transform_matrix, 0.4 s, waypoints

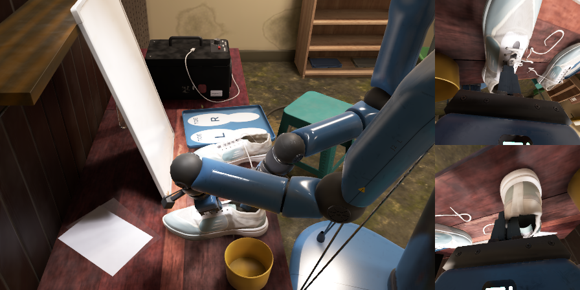R 394 14 57, 42 6 -91, -12 99 1, 8. L 467 77 90, -18 -44 -88, 39 -85 35, 0. Base. Camera 293 772 825, 19 -78 -60, -97 -25 1
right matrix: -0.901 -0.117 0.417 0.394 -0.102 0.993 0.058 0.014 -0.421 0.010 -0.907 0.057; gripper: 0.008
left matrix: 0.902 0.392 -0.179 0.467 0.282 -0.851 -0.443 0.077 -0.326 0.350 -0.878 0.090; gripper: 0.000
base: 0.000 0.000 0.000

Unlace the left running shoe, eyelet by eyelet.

right matrix: -0.902 -0.121 0.414 0.394 -0.105 0.993 0.062 0.014 -0.419 0.012 -0.908 0.054; gripper: 0.000
left matrix: 0.902 0.392 -0.179 0.506 0.282 -0.851 -0.444 0.046 -0.327 0.350 -0.878 0.096
